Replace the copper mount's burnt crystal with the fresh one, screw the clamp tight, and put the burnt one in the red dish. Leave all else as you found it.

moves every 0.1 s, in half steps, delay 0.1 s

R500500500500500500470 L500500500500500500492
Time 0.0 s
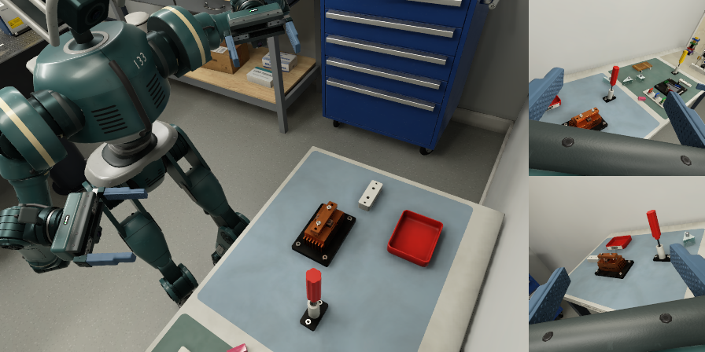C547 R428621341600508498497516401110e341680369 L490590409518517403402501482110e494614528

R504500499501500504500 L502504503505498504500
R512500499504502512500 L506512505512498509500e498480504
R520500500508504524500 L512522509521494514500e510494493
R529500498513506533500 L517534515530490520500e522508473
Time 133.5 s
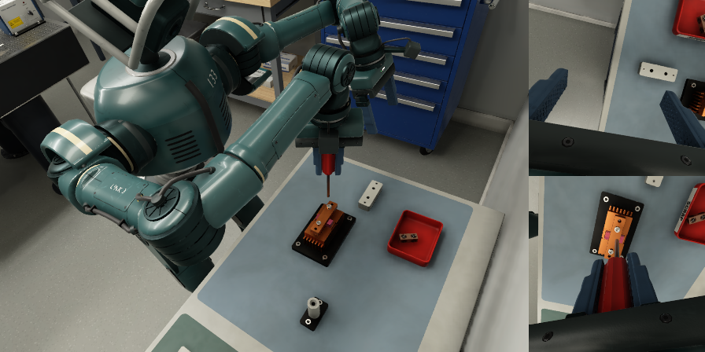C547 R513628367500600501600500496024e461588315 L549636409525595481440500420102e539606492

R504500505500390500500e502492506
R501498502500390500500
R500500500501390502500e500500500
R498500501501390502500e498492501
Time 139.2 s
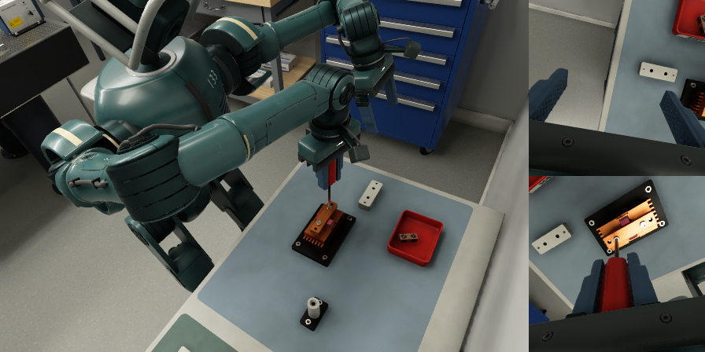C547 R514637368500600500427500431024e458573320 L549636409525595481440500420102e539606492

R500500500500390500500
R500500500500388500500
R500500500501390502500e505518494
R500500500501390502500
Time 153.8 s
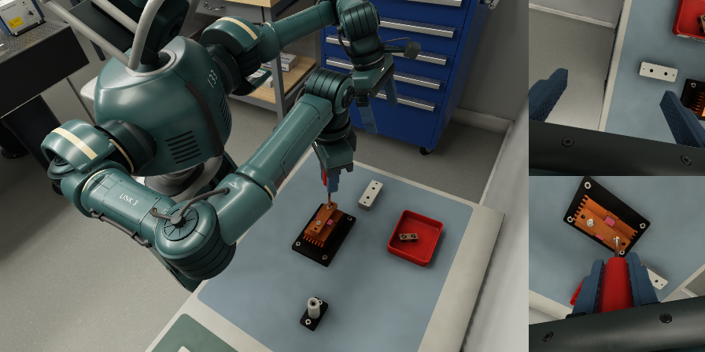C547 R514639368500600500483500599024e463598314 L549636409525595481440500420102e539606492

R500504500500614500500
R500504500500616500500
R500504500500616500500
R500504500500616500500
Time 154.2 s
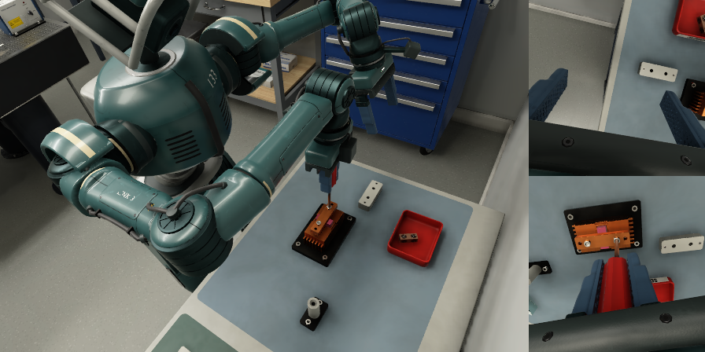C547 R514639368500600500559500580024e463595314 L549636409525595481440500420102e539606492

R500504500499616498500
R500504500499616498500
R500504500500616500500
R500504500500616500500
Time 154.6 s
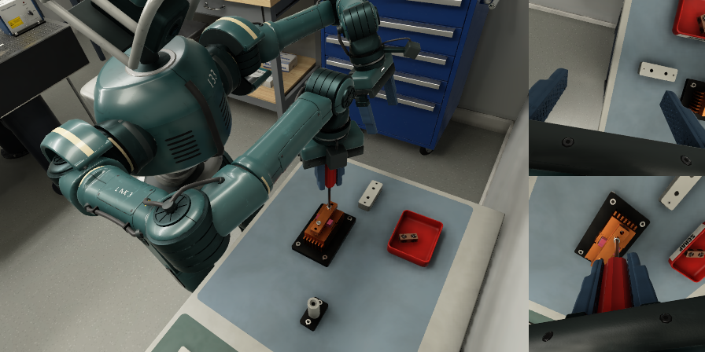C547 R514639368500600500599500510024e462592315 L549636410525595481440500420102e539606492

R500504500499616498500e495478504
R500504500499614498500
R500504500499616498500
R500504500500616500500
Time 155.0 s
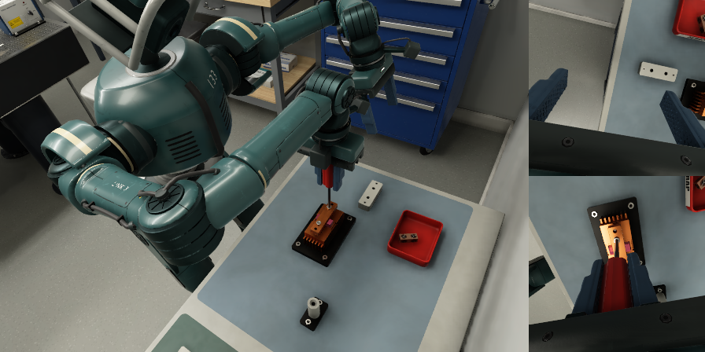C547 R514639368500600500575500434024e461589315 L549636410525595481440500420102e539606492

R500504500499616498500
R500504500499614498500
R500504500499614498500
R500504500500616500500
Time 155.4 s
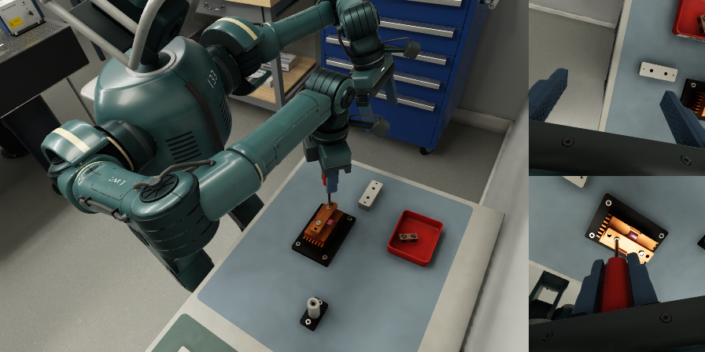C547 R514639368500600500502500400024e461585316 L549636409525595481440500420102e539606492

R500504500500616500500e493472508
R500504500499616498500
R500504500497616500500
R500504500497614500500
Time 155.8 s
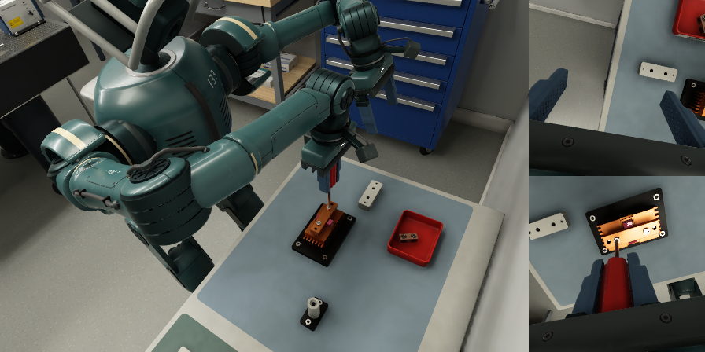C547 R514639368500600500427501431024e459580317 L549636409525595481440500420102e539606492

R500504500500616500500
R499504498499616498500
R499504498499616498500
R499504498498606501500
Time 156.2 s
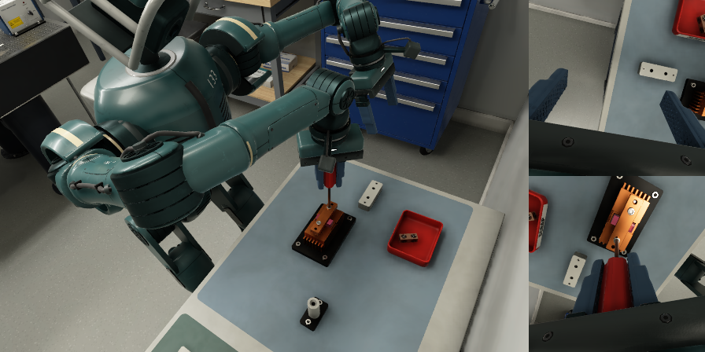C547 R514639368501600500400500507024e458575319 L549636409525595481440500420102e539606492

R500496500498554501500
R500490500498492501500
R499490498500440500500
R499496498501408502500
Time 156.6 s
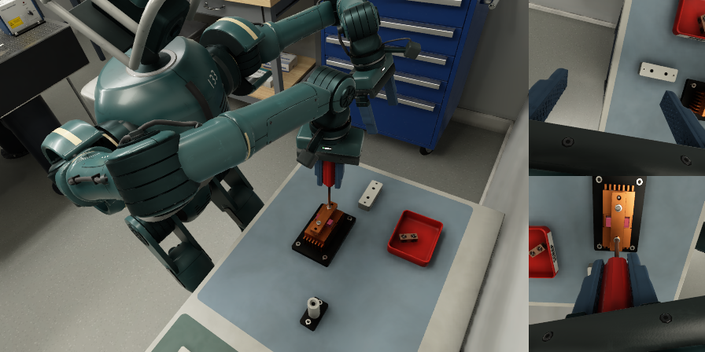C547 R514638368500600500405500530024e457572321 L549636409525595481440500420102e539606492

R500500500501392502500
R503498500500390500500
R500500500500390500500
R500500500501390502500
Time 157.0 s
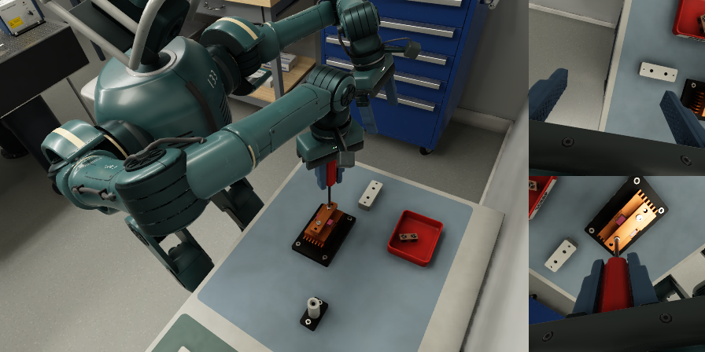C547 R514638368500600500411500455024e459577318 L549636409525595481440500420102e539606492

R500500500501388502500
R500500500501390502500
R498500501500390500500
R501500502500388500500
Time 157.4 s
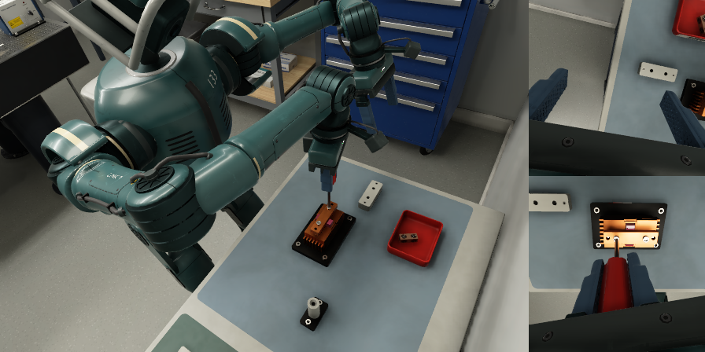C547 R514638368500600500471500404024e460582316 L549636409525595481440500420102e539606492

R501500502501388502500
R500500500501390502500
R500500500501390502500
R500500500500390500500e506512501
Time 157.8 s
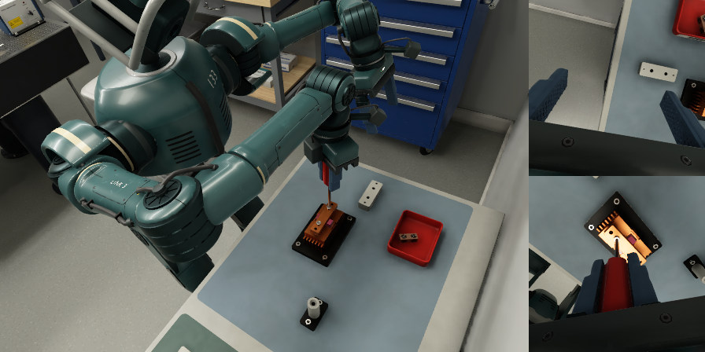C547 R514638368500600500549500413024e461587315 L549636409525595481440500420102e539606492

R501500502500388500500
R498500501501388502500
R498500501501390502500
R500500500501390502500
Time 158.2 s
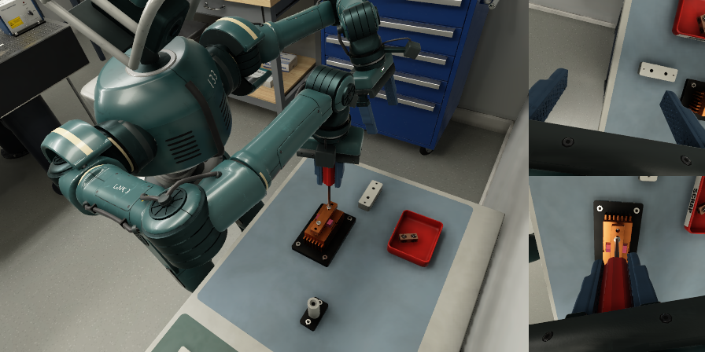C547 R514638368500600500597500475024e462590315 L549636409525595481440500420102e539606492

R500498500500388500500
R500500500500388500500
R500500500498390501500
R500500500500390503500
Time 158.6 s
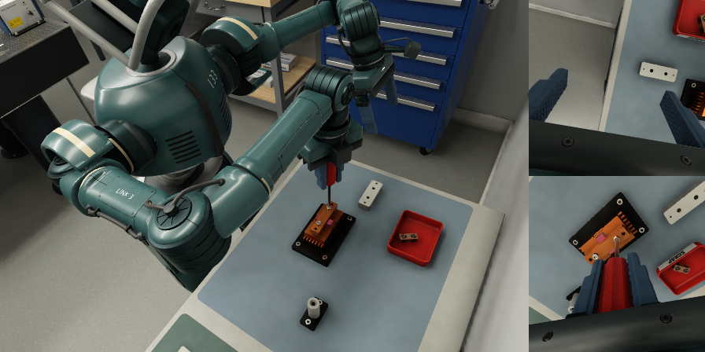C547 R514638368500600500585500553024e463593315 L549636409525595481440500420102e539606492

R500500500501388502500
R500500500501390502500
R500500500501390502500
R500500500500396500500
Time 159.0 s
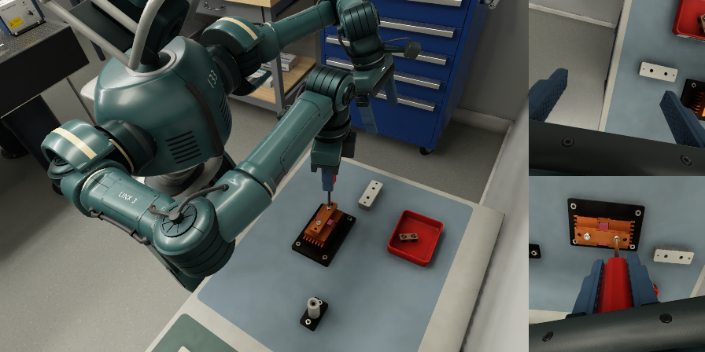C547 R514638368500600500521500598024e463596315 L549636409525595481440500420102e539606492

R500506500500432500500
R500512500
R500510500
hold
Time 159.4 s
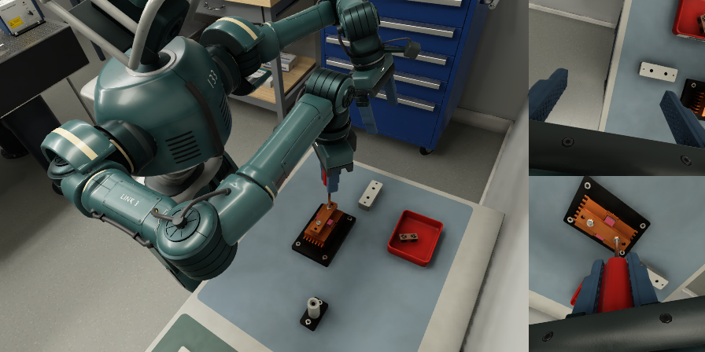C547 R514639368500600500481500598024e464598315 L549636409525595481440500420102e539606492

hold
R500504500500546500500
R500504500500590500500
R500504500500612500500e496488498
R500504500500614500500
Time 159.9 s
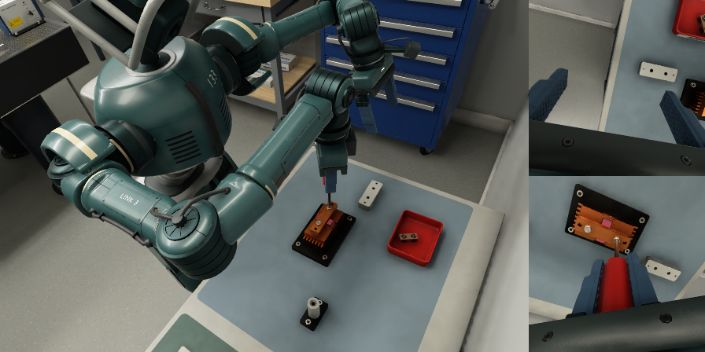C547 R514639368500600500512500599024e464598315 L549636409525595481440500420102e539606492

R500504500499614498500
R500504500499614498500
R500504500500614497500
R500504500502614499500
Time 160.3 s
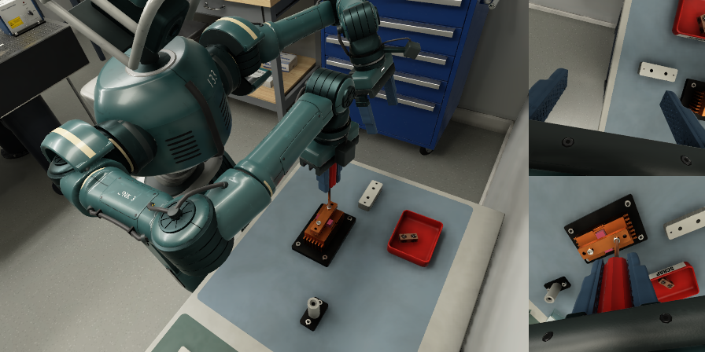C547 R514639368500600499581500559024e463595315 L549636409525595481440500420102e539606492

R500504500500614500500
R500504500500614500500e496482501
R500504500499614498500
R500504500499614498500
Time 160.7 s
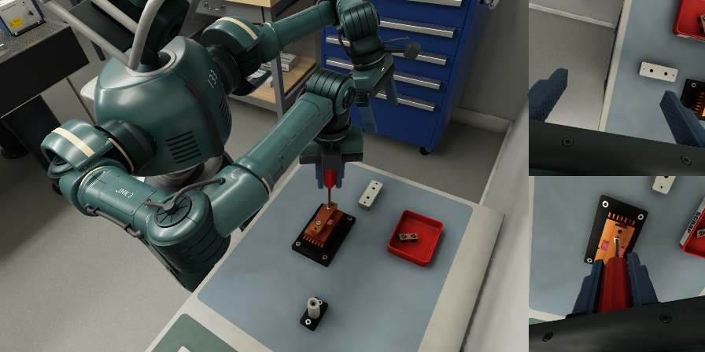C547 R514639368500600500598500482024e462592315 L549636409525595481440500420102e539606492

R500504500499614498500
R500504500499614498500
R500504500499614498500
R500504500500616500500
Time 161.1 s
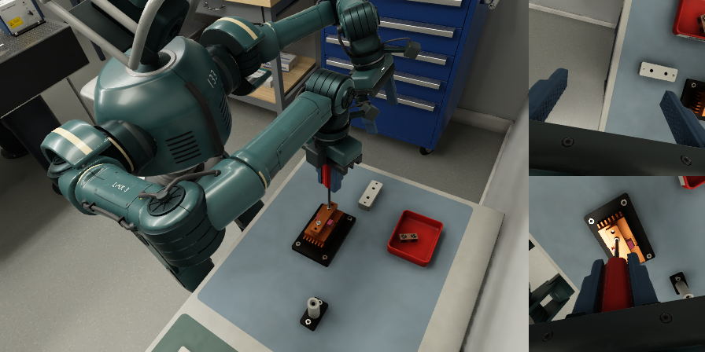C547 R514639368500600500554500416024e461589315 L549636409525595481440500420102e539606492

R500504500500616500500
R500504500499614498500
R500504500499614498500e495474506
R500504500499614498500
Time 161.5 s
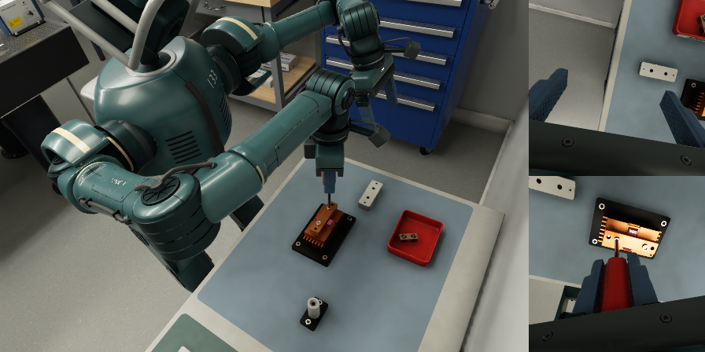C547 R514639368500600500476500403024e461585316 L549636409525595481440500420102e539606492

R500504500499614498500
R500504500498614501500
R500504500498616501500
R500502500497606500500
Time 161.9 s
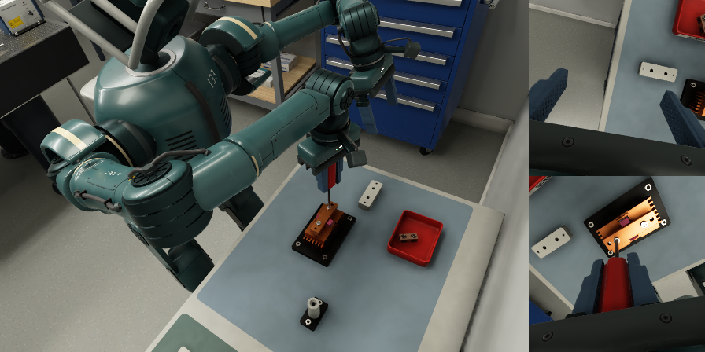C547 R514639368500600501413500451024e459580317 L549636409525595481440500420102e539606492

R499496498499556498500
R499490498500496500500
R500490500500448503500
R500492500498418501500
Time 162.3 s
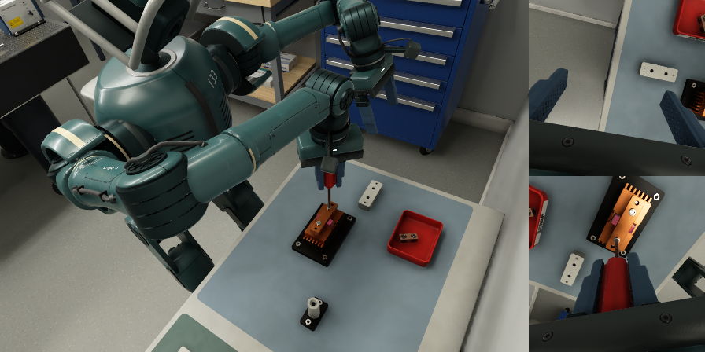C547 R514639368500600501401500489024e458578317 L549636409525595481440500420102e539606492

R501498502500406500500
R500500500500404500500
R500500500501404502500
R500500500501404502500
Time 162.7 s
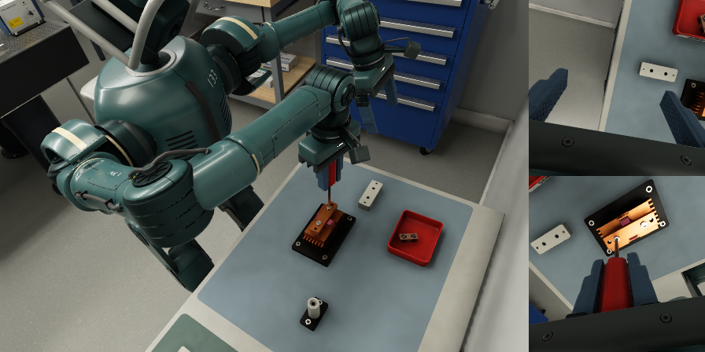C547 R514638368500600500427500432024e460581317 L549636409525595481440500420102e539606492

R500500500501404502500
R500500500500404500500
R500500500500402500500
R500500500500404500500
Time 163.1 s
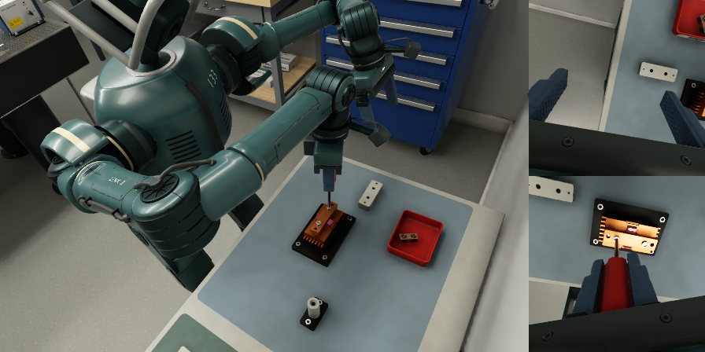C547 R514638368500600500488500401024e461585316 L549636409525595481440500420102e539606492

R500500500501404502500
R500502500501410502500
R500506500500442500500
R498512501
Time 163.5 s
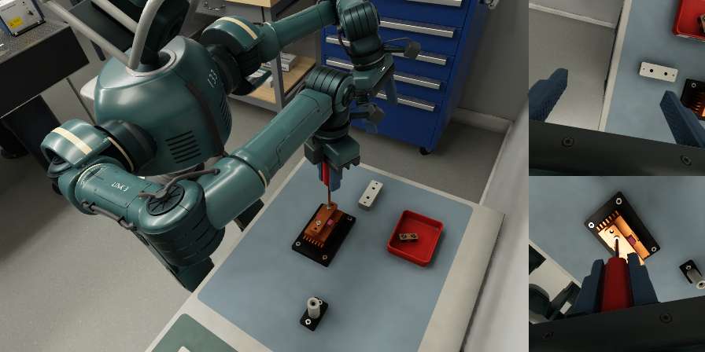C547 R514638368500600500554500416024e462589315 L549636409525595481440500420102e539606492

R501510502
hold
hold
R500504500500514500500
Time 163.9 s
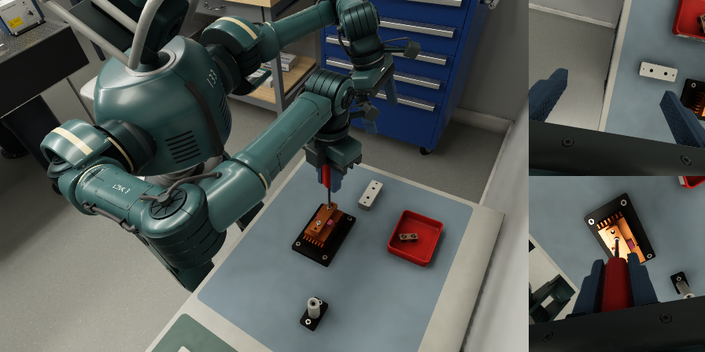C547 R514639368500600500562500421024e462590315 L549636409525595481440500420102e539606492

R500504500500530500500
R500506500500562500500e497486502
R500508500500592500500
R500508500500608500500
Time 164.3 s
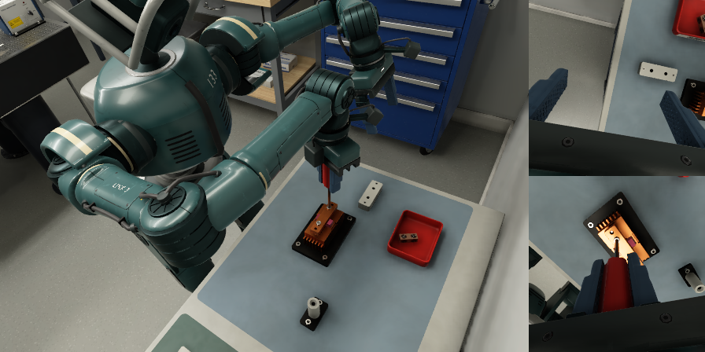C547 R514639368500600500543500410024e461589315 L549636409525595481440500420102e539606492

R500510500500608500500
R500510500500600500500
R500510500497590500500
R500510500498586501500
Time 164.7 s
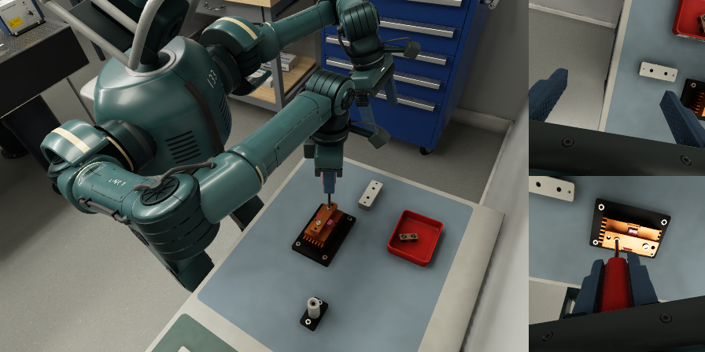C547 R514639368500600501474501403024e460585315 L549636409525595481440500420102e539606492

R500510500498586501500
R500510500498586501500
R500510500497586500500
R500510500497586500500
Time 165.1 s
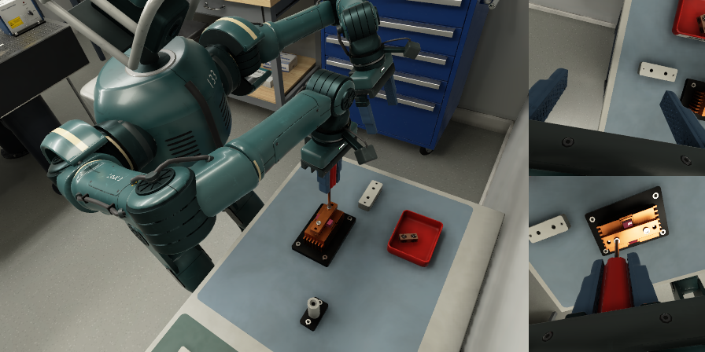C547 R514639368500600501427501431024e460583316 L549636409525595481440500420102e539606492

R500510500498582501500
R500510500498554501500
hold
R500510497498508501500
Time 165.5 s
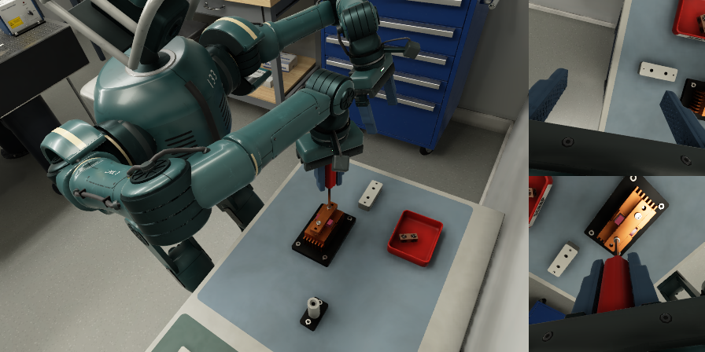C547 R514639368500600500404500474025e459580317 L549636410525595481440500420102e539606492

R500510497
hold
R499508498498494501500
R499504498498482501500
R499496498498478501500
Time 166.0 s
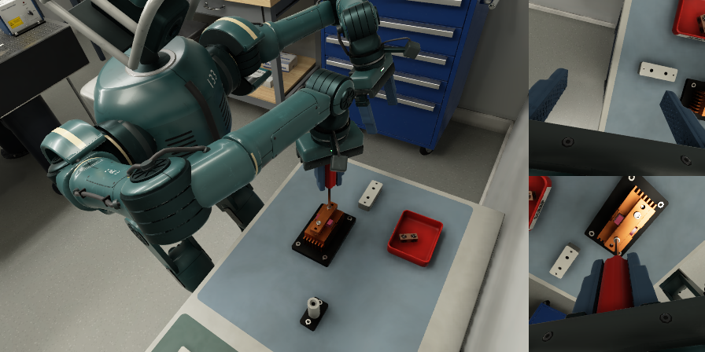C547 R514639368500600500404500473024e459580317 L549636409525595481440500420102e539606492

R500486497498474501500
R499474498501448502500
R498468497501420502500
R493468490501404502500
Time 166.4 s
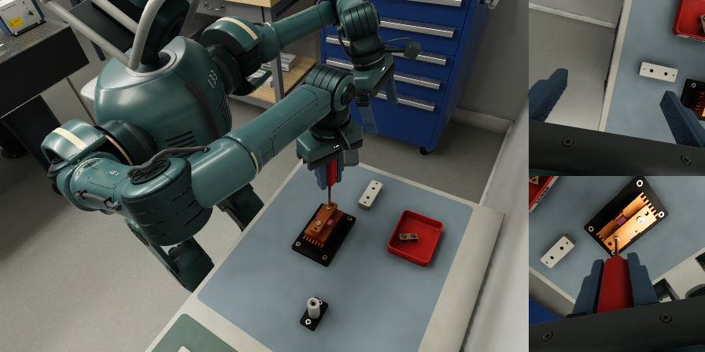C547 R514637368500600500413500450024e459580317 L549636409525595481440500420102e539606492

R488470484500400500500
R484476479500400500500
R481484475501400502500
R479492473501400502500
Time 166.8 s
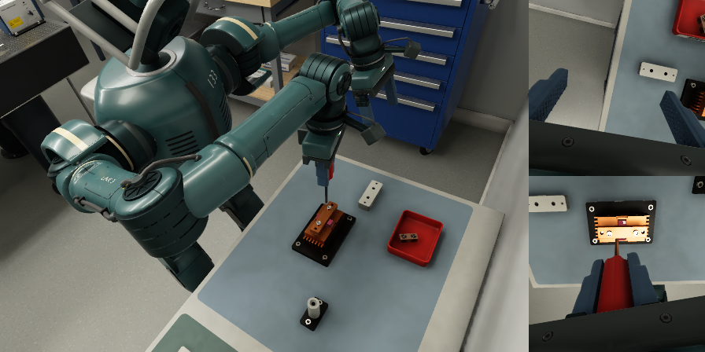C547 R511631365500600500467500406024e457582314 L549636409525595481440500420102e539606492

R481498475501400502500
R486500478500400500500e488514481
R491500484498400501500e492514486
R494500492500400503500e500516493
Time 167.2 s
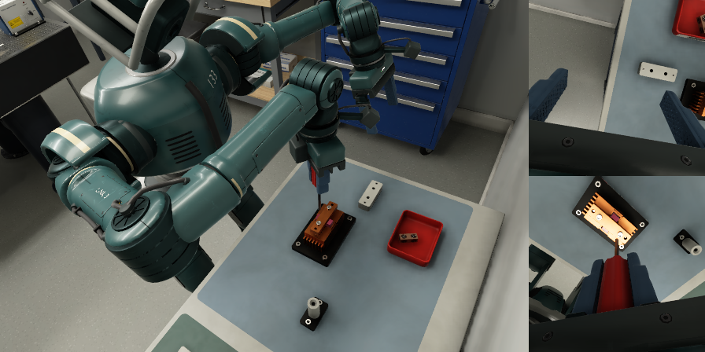C547 R508630359500600500538500407024e454585308 L549636409525595481440500420102e539606492

R499500498501406502500e503514498
R500500500501440502500
R500500500500478500500
hold
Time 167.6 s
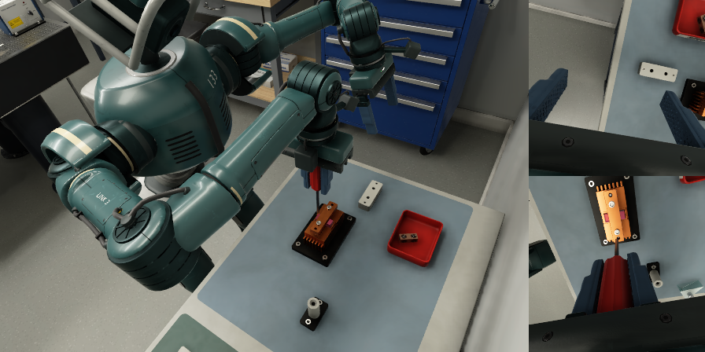C547 R507630358500600500584500446024e454588307 L549636409525595481440500420102e539606492

hold
R500514500500500500500
R500530500
R500540500
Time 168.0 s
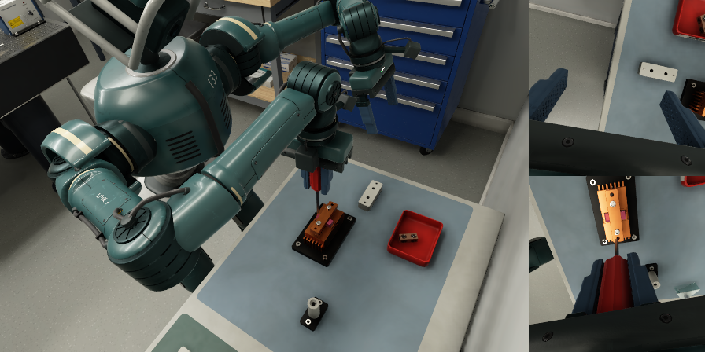C547 R507631358500600500585500447024e454589307 L549636409525595481440500420102e539606492

R502542499
R501534502
R500522500500506500500
R500510500500536500500
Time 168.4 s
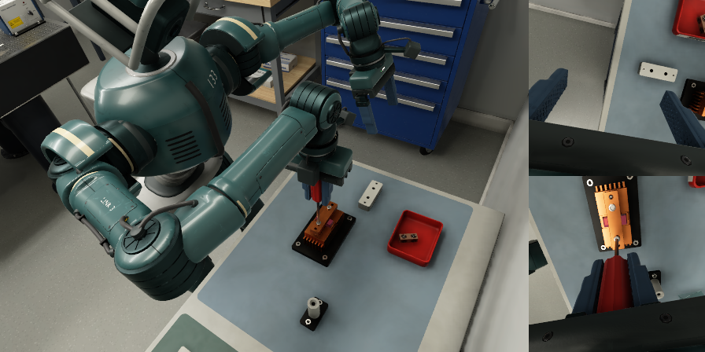C547 R507639358500600500585500447024e455593306 L549636409525595481440500420102e539606492

R500510500502564499500
R500506500500552500500
hold
hold
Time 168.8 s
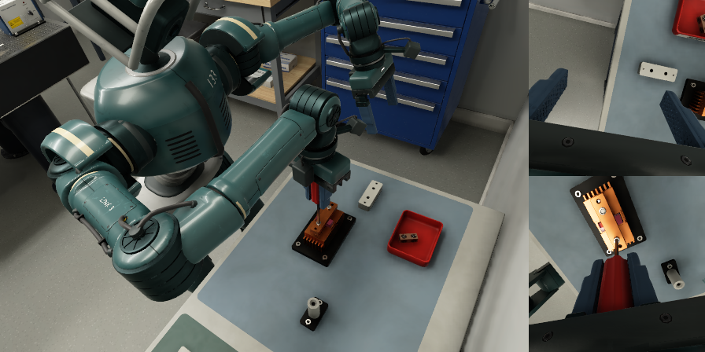C547 R507640358500600500565500424024e454592306 L549636409525595481440500420102e539606492

hold
R500506500500524500500
R500506500500544500500
R500508500500554500500
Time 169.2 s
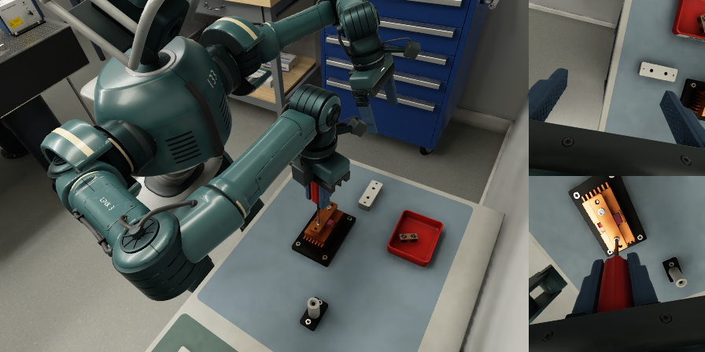C547 R507640358500600500561500421024e454592306 L549636409525595481440500420102e539606492

R501508502500558500500
R501510502500568500500
R501510502500578500500
R501510502500582500500
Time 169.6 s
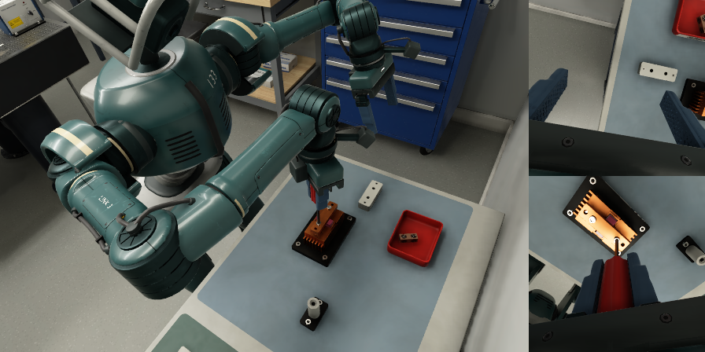C547 R507640358500600500526500404024e454591306 L549636409525595481440500420102e539606492

R501510502500584500500
R500510500498584501500
R500510500498584501500
R500510503498584501500
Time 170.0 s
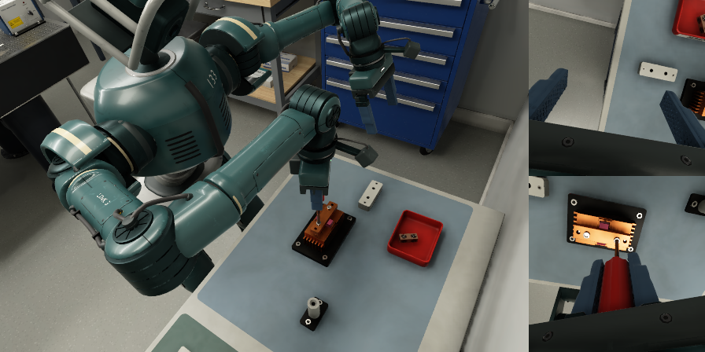C547 R507640358500600500472500404025e454589307 L549636409525595481440500420102e539606492

R498510501500578500500e498484504
R498510501500550500500
R500510503501526502500
hold
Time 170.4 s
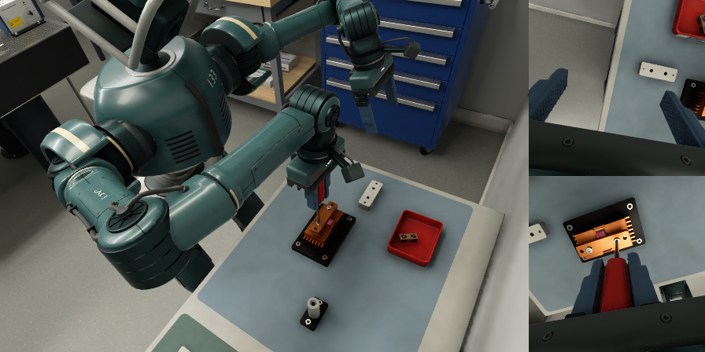C547 R507640358501600500432501427025e453585307 L549636409525595481440500420102e539606492

hold
R500506503501494502500
R500504503501482502500
R500496503501478502500
